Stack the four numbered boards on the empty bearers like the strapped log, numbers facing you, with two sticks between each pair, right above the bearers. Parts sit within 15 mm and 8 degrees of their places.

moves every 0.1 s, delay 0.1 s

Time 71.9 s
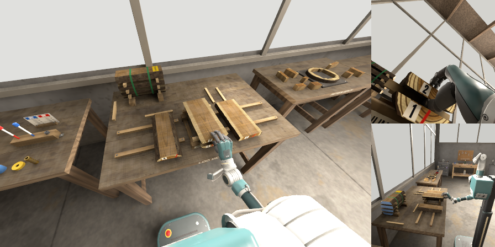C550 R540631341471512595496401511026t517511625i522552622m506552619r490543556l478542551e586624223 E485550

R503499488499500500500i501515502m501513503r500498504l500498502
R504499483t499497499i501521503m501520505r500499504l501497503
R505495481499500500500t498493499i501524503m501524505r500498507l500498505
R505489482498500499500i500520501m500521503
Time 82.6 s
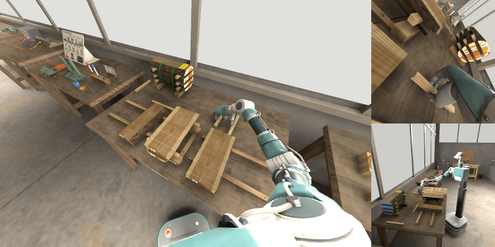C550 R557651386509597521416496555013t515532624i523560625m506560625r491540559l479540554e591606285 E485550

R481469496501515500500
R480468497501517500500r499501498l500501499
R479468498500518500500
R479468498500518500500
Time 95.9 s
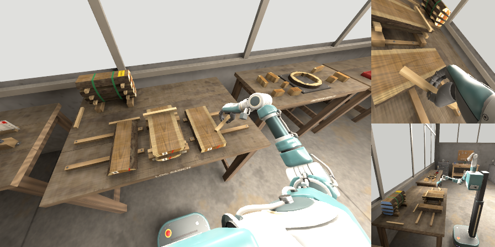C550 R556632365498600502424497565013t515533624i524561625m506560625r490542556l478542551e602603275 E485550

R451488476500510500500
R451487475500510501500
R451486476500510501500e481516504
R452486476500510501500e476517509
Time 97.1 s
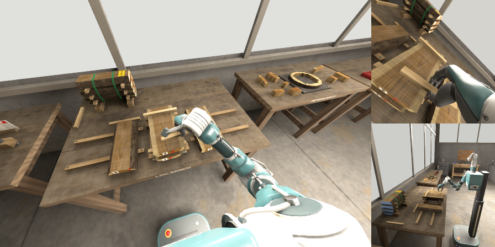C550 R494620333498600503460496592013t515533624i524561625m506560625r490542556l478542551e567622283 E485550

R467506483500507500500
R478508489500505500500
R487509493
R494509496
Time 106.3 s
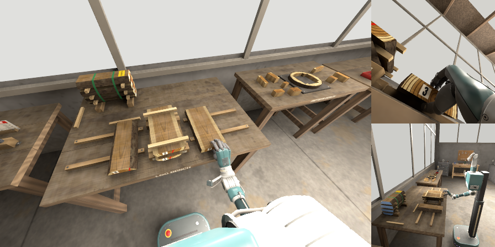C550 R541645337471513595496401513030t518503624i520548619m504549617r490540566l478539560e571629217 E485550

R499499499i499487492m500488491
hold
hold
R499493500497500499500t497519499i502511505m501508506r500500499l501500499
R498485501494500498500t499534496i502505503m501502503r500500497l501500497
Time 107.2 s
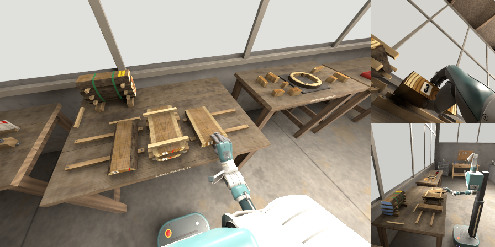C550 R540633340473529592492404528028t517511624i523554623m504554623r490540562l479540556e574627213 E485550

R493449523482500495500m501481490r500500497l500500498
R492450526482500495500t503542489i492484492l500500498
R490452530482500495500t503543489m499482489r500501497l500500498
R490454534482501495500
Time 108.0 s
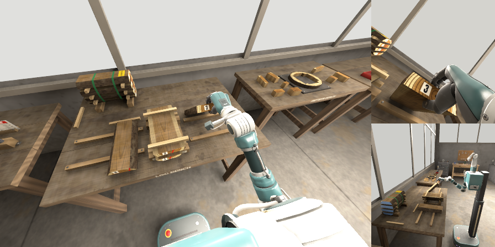C550 R531597366481576562478435573028t517509624i522552623m506552624r490541557l478541551e581627256 E485550

R487472550483501495500
R486475552483501495500
R486480553484501495500t505543489m498481486r499502500
R486482552485501496500
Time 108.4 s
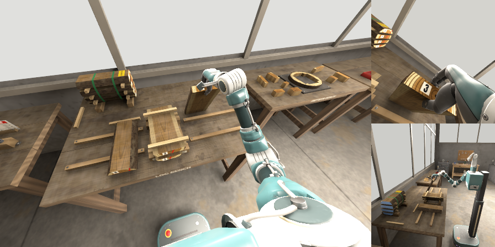C550 R525587387488591539474459587028t518509625i522552623m507552624r490542556l478542551e575611293 E485550

R488479546487501497500
R491473537490501497500
R495459524494500498500
R497446512498500499500t499542490i497480489
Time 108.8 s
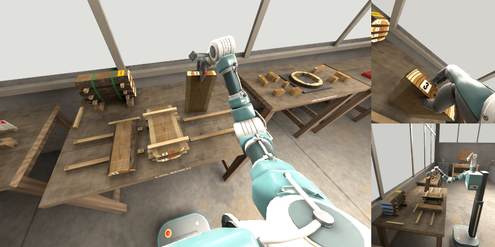C551 R520580403494598519472480594027t524510624i522553624m506550623r489543556l478542551e561591311 E485550

R500437504501501500500
R503436501t495542490
R504442500
R503452498
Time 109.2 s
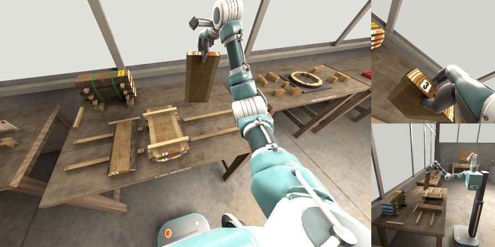C551 R521557407495598518473481594027t524510625i523553624m506550622r489543556l478542550e556573320 E485550

R502464498501501500500
R501474498t495543489i496480488m499482487
R500485498
Rt494543489
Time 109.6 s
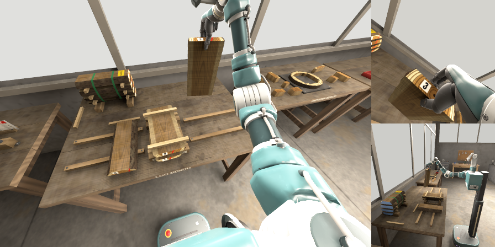C551 R522545407495598519473481594027t523509625i523553624m505550622r489543556l478542550e554562322 E485550

hold
hold
hold
hold
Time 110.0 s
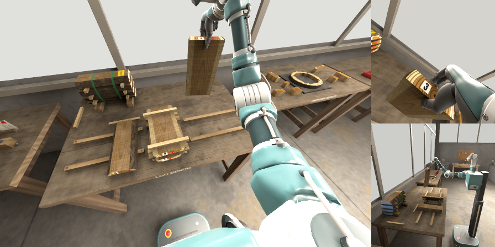C551 R522545407495598519473481594027t521509625i523552624m505550622r489543556l478542550e554561322 E485550

R499495496
R499495495
Rm499481486
hold
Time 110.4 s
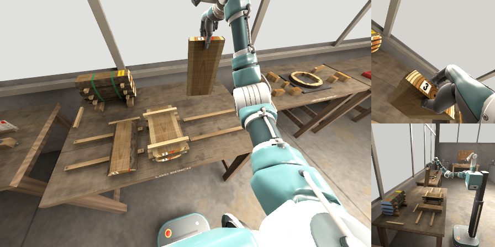C551 R522545406495598519473481594027t521509625i523552624m505550622r489543556l478542550e554562322 E485550

hold
B500503500
B500511500
B499524501
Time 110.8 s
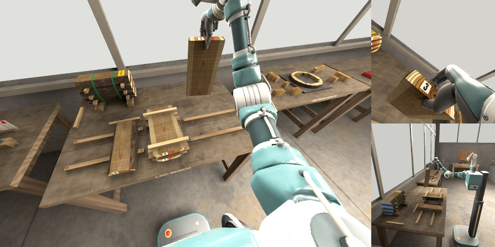C551 R522545406494598519473481594027t521509625i523552624m506550622r489543556l478542550e554562322 E485550

B499538501
B499549501
B499557501
B498561502
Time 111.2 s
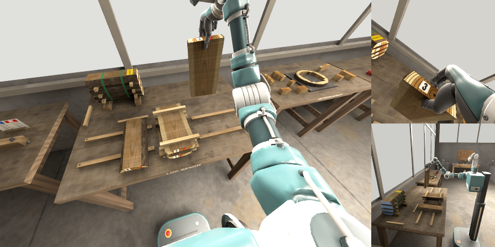C551 R521545406495598519473480594027t520508625i523552623m506550622r489543556l478542550e556562323 E485550

B498563501
B498561501
B499557500
B499551500
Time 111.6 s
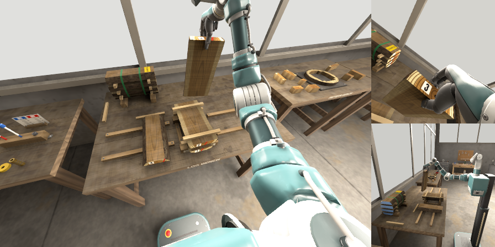C551 R522545406494598519473480594027t520508625i523552623m506550623r489543556l478542550e557562323 E485550

B499542500
B499531501
B500519501
hold
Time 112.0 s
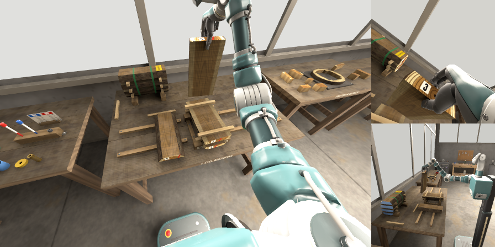C551 R523545407495598519473480594027t520508625i523552623m506550623r489543556l478542550e557562323 E485550

hold
hold
Rt498545488i496480488
hold
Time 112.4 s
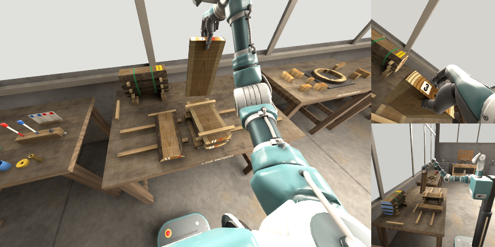C551 R523545407494598519474480594027t520508625i523552623m506550623r489543556l478542550e554562322 E485550

hold
hold
hold
hold
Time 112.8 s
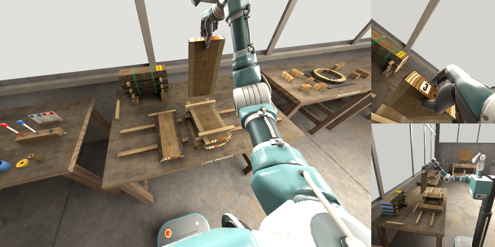C551 R522545406495598519473480594027t520508625i522551623m505550622r489543556l478542550e554562322 E485550

hold
R500497497500497500500
R500499497500494500500
R500502497500492500500
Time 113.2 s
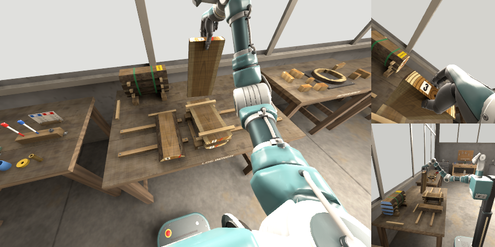C551 R522545406494598519471480594027t519508625i522551623m505550622r489543556l478542550e554562322 E485550

R499504498500491500500
R498507498500494500500
R498508497500497500500
R498506497
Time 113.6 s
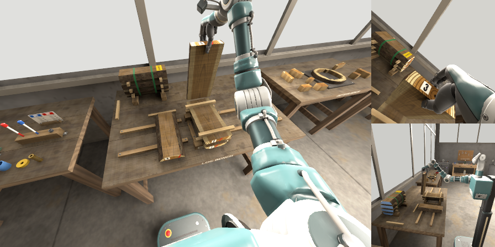C551 R522550407492598518461481590027t519508625i522551623m505550622r489543556l478542550e555564322 E485550

R500502497
R500499497
hold
hold
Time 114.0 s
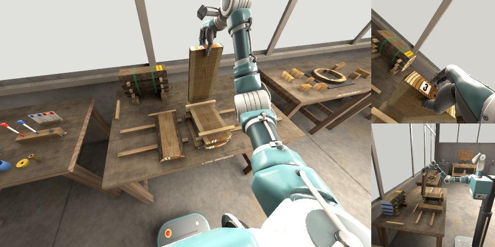C551 R522553407492598518461481590027t519508625i522551623m505550622r489543556l478542550e556567321 E485550

hold
hold
hold
hold
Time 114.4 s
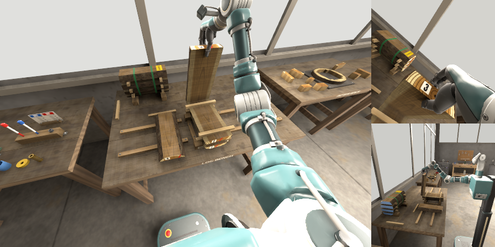C551 R522553407492598518461481590027t519508625i522551623m505550622r489543556l478542550e556567321 E485550

R499495497
hold
hold
R499495496
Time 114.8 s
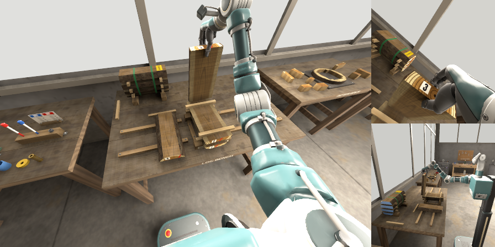C551 R522553407492598518461481590027t519508625i522551623m505550622r489543556l478542550e556567321 E485550

R499496494
R500497492500502500500
R500497492
R500498493
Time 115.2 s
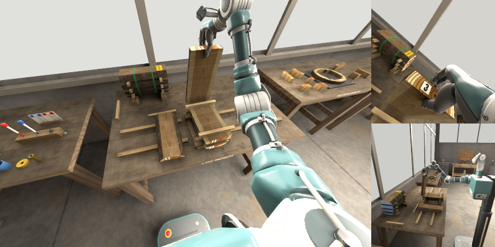C551 R522553405492598518462481591027t519508625i522551623m505550622r489543556l478542550e556568321 E485550

R500499495500501500500
R500500497
R499501497
R499495497
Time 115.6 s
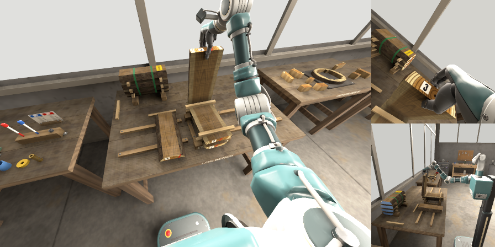C551 R522554404492598518463480591027t519508625i522551623m505550622r489543556l478542550e557570321 E485550

R498494498
hold
hold
hold
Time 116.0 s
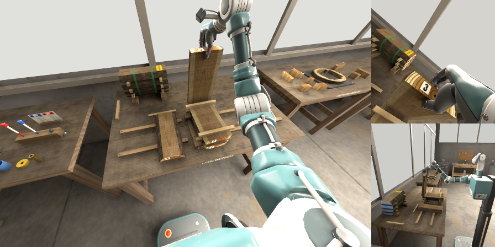C551 R522554404492598517463481591027t519508625i522551623m505550622r489543556l478542551e557570320 E485550

hold
R502495485505500501500
R505497472510500502500
R510500460513499504500t500546489
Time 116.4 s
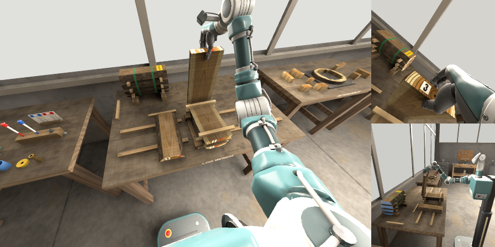C551 R523554401491597522463476590027t519508625i522551623m505550622r489543556l478542550e559573319 E485550

R511503453516499505500
R510508451517499504500
R509511452517499504500
R508515456516499505500
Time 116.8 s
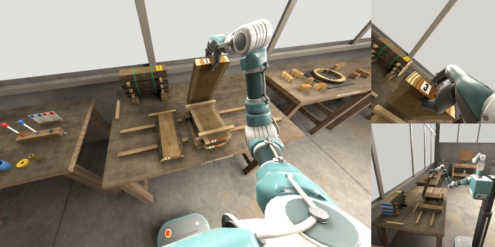C551 R528557383484588545465453581028t519508625i522551623m505550622r489543556l478542550e570592309 E485550

R508517459517499505500e513549449
R507520463517499505500
R506524466517499505500
R506526468517499505500
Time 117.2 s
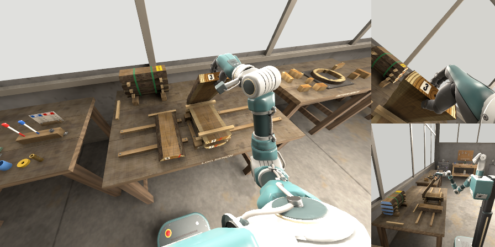C550 R532565368477573565470431566028t520508625i522551623m505549622r489543556l478542550e577613288 E485550

R506528470517499505500
R506530472518500505500
R506532473519500505500
R506533473519499505500
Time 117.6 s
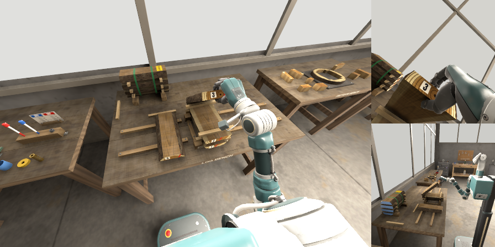C550 R536577356472553580475415547028t520507625i522551623m505549622r489543556l478542550e576629256 E485550

R506535474518500505500
R506537475518500505500
R505538476518500505500
R505542478515501506500
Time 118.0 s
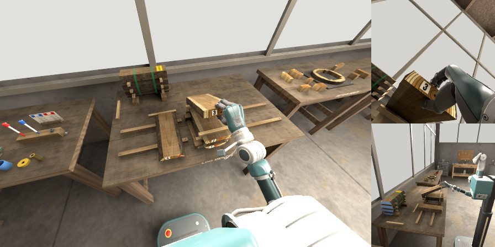C550 R539592347469529591481405524028t520507625i522551623m505549622r489543556l478542550e586624226 E485550

R504544480511501506500
R502544484506501507500
R501542489502502507500
R500532493500502505500
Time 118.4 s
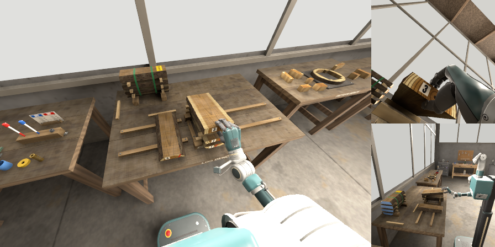C550 R541610340470514594492401512027t518506625i522549622m505548621r489543556l478542550e595617220 E485550

R500522496498501503500
R500512498497501501500t503548488i497483490m499482488
hold
hold
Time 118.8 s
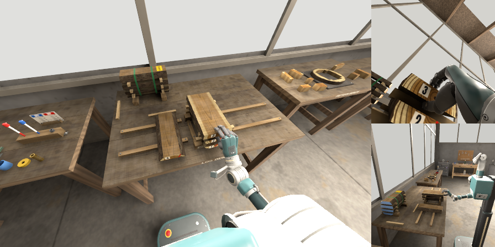C550 R541617339471509595497400508028t516507625i522549621m505550621r489543556l478542550e592619220 E485550

hold
R500505500t502528497i498490495m499489494
R500508499t500503500i500499500m500499500
R499506499t500499500i500501500m499500500
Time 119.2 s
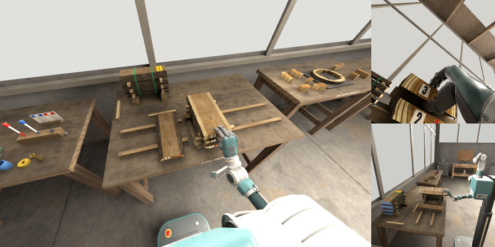C550 R542618339471509595497400508029t517506625i522550622m507551621r489543556l478542550e592619220 E485550

Rt499498499i500500499m499500499
R499504498t500497500i500499499m500500499
R501503495t500496500i500499499m500500499
R502502488t500494500i501512501m500511501r500499502l500499501
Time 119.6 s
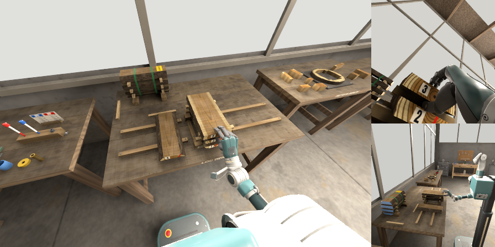C550 R542619338471512595496401511034t516507624i523555623m506555623r489543556l478542550e592619219 E485550

R504500482t499492499i501520501m500522501r500498506l501498505e509489487
R505494480499500500500t499486498i500531501m500528501r500499503l501499504
R506488482497499499500t498485498i500521501m500521501r501498504l500500504
R507479489494499498500t499495500m500510501r500499504l500499504
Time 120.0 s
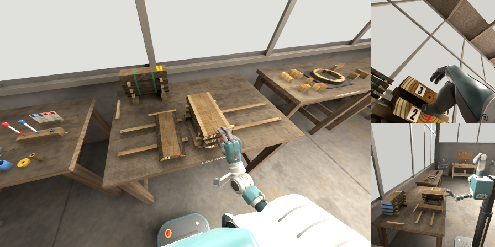C550 R544618331471514595496401514069t516497624i524582625m506581624r490542561l478540555e595614214 E485550

R508472496491498497500t500505501r500499504
R508470503487497496500t500508501l501499503
R508470508484497495500t500508500r500500502
R507470512483497495500t500506500
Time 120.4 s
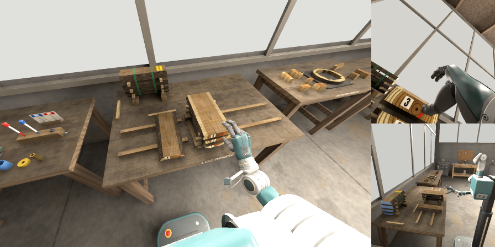C550 R548607330468531590490405529072t515500624i524587625m506587625r490540565l479539559e600606208 E485550

R505473514483497495500t500505500
R499481521484498494500e477534523
R493489529483499493500
R488495537483499493500
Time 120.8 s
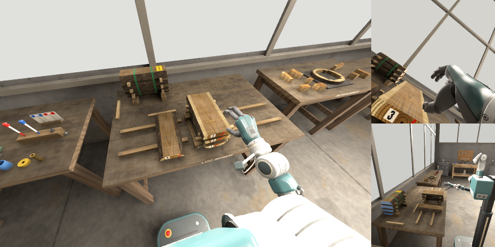C550 R549598337469555578480416551066t515506624i524587625m506587625r490540566l479539560e595613211 E485550

R486499541483500494500
R486501540483500494500
R486500536485500494500
R490500526489501495500
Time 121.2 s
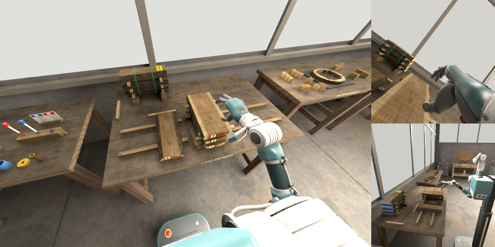C550 R543598353474575561472434570066t515506624i524587625m506587625r490540566l479539560e589624241 E485550

R493499516493501496500
R496499506
hold
R499500499500500500500
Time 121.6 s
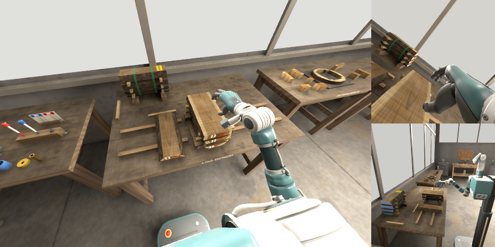C550 R541598360478581554470442576066t515506624i524587625m506587625r490540566l479539560e590622256 E485550

hold
R499499499
R499495498
R499489498
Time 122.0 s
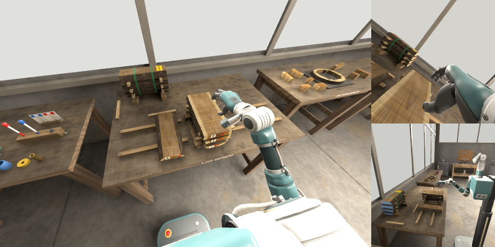C550 R541598360478581554470442576066t515506624i524587625m506587625r490540566l479539560e589622257 E485550

R499480499
R499471500
R500462499
R500455499
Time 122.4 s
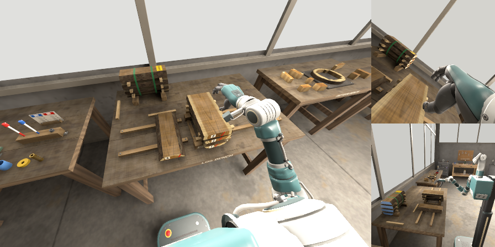C550 R541588360478581554470442576066t515506624i524587625m506587625r490540566l479539560e591619262 E485550

R499451499
R499452499
R499458499
R499465499
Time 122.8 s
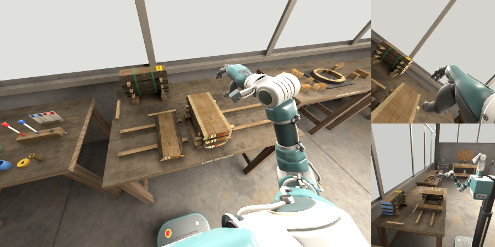C550 R541568360478581554470442575066t515506624i524587625m506587625r490540566l479539560e595608277 E485550

R499474499
R500483498
R499492498
hold
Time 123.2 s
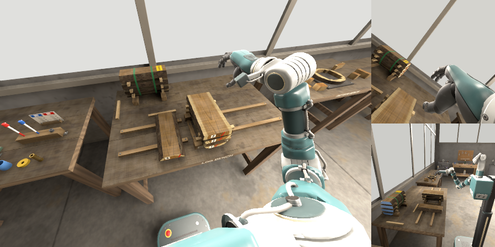C550 R541558359478581554470442575066t515506624i524587625m506587625r490540566l479539560e597600285 E485550

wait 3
R499500499
R499500500
hold
hold
